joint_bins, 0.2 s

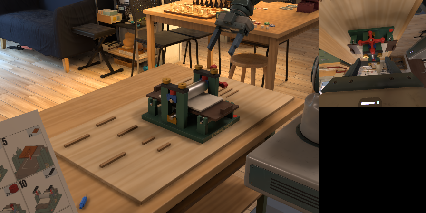R joints 81 66 80 95 -21 76 -91, 501 -159 216, 0 70 -71, -100 0 0, 72. Torso joints 543. Base. Camera -227 935 615, 61 -67 -42, -74 -67 -2

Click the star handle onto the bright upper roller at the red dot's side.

129 120 134 117 135 142 129 186 128 128 128 128
